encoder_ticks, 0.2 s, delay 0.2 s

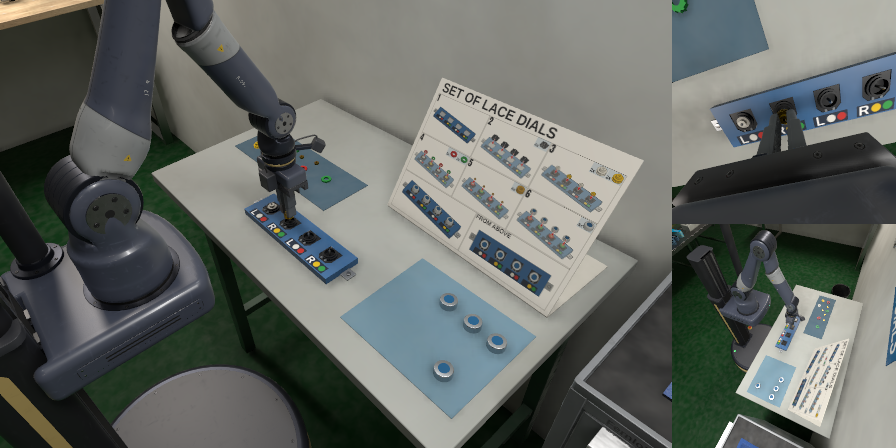R joints -3 38 113 1 29 1, 399 17 55, 1 1 -100, 1 -100 -1, 11. Torso joints 525. Base. Camera -6 -703 710, 45 61 -65, 77 -63 -6
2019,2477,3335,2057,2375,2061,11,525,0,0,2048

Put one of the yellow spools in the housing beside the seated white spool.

2020,2491,3333,2057,2363,2060,9,525,0,0,2048
